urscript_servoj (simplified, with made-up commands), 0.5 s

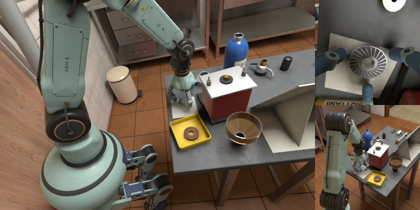R joints -3 15 121 -1 34 41, 377 24 27, -1 0 -100, 80 -60 -1, 67, tips 0 -42 147, 36 21 147, -36 21 147. Torso joints 143. Base. Camera 150 -438 583, 15 66 -73, 89 -41 -20
servoj([-0.0581, 0.2554, 2.1115, -0.0130, 0.5882, 0.7113])
rq_move(134)
set_thumb([0.000, -0.042, 0.147])
set_index([0.036, 0.021, 0.147])
set_middle([-0.036, 0.021, 0.147])
set_torso([0.143])
set_base([0.000, 0.000, 0.0000])

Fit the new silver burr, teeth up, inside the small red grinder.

servoj([-0.0603, 0.2784, 2.1139, -0.0150, 0.5622, 0.7152])
rq_move(135)
set_thumb([0.000, -0.039, 0.147])
set_index([0.035, 0.020, 0.146])
set_middle([-0.034, 0.020, 0.147])
